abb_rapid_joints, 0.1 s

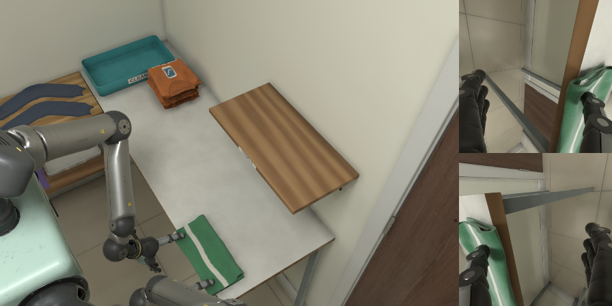R joints 62 17 -131 110 -39 -81 -11, 381 -84 738, 65 -1 -76, -76 1 -65, 126, tips 0 -74 146, 23 74 147, 0 74 147, -23 74 147. L joints 67 19 -140 112 -20 -80 -24, 383 107 736, 65 0 -76, 76 0 65, 126, tips 0 74 146, 23 -74 147, 0 -74 147, -23 -74 147. Torso joints 795. Base. Camera 179 -581 2130, 34 52 -78, 84 -54 1
T_ROB_R: MoveAbsJ [62.1,17.3,-130.8,109.5,-39.5,-81.0,-11.3], vmax, fine, tool0;
T_ROB_R: g_MoveTo 126.1;
T_ROB_R: Set_thumb [0.0,-74.2,145.7];
T_ROB_R: Set_index [23.0,74.2,146.6];
T_ROB_R: Set_middle [0.0,74.0,146.6];
T_ROB_R: Set_ring [-23.0,73.8,146.7];
T_ROB_L: MoveAbsJ [66.8,18.8,-139.9,111.8,-20.1,-79.6,-24.0], vmax, fine, tool0;
T_ROB_L: g_MoveTo 126.1;
T_ROB_L: Set_thumb [0.0,73.8,145.6];
T_ROB_L: Set_index [23.0,-74.0,146.9];
T_ROB_L: Set_middle [0.0,-73.8,147.1];
T_ROB_L: Set_ring [-23.0,-74.2,147.0];
Set_torso [794.7];
Set_base [0.0,0.0,0.0];

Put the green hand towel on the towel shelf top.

T_ROB_R: MoveAbsJ [62.9,17.9,-130.0,109.8,-39.9,-80.1,-11.7], vmax, fine, tool0;
T_ROB_R: Set_thumb [0.0,-72.6,146.6];
T_ROB_R: Set_index [23.0,73.8,146.7];
T_ROB_R: Set_middle [0.0,73.9,146.6];
T_ROB_R: Set_ring [-23.0,73.0,146.8];
T_ROB_L: MoveAbsJ [67.1,19.9,-138.4,112.3,-21.1,-79.0,-24.7], vmax, fine, tool0;
T_ROB_L: g_MoveTo 125.2;
T_ROB_L: Set_thumb [0.0,69.3,147.2];
T_ROB_L: Set_index [23.0,-74.4,147.0];
T_ROB_L: Set_middle [0.0,-74.2,147.1];
T_ROB_L: Set_ring [-23.0,-73.3,147.1];
Set_base [0.0,0.2,0.0];
